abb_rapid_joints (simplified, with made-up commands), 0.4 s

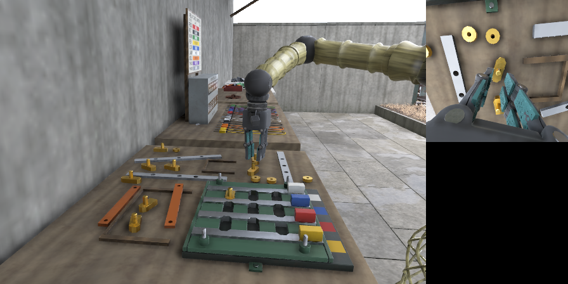R joints 107 62 64 118 92 77 0, 636 -309 64, 0 0 -100, 81 -58 0, 25. Torso joints 647. Base. Camera 907 664 373, -13 -96 -26, -99 13 1
MoveAbsJ [106.6,62.3,64.0,118.5,91.6,76.7,-0.1], v10, fine, tool0;
g_MoveTo 25.5;
Set_torso [647.1];
Set_base [0.0,0.0,0.0];

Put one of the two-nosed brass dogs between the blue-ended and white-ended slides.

MoveAbsJ [106.5,62.1,63.9,118.5,91.4,76.5,0.1], v10, fine, tool0;
Set_base [0.1,0.0,0.0];
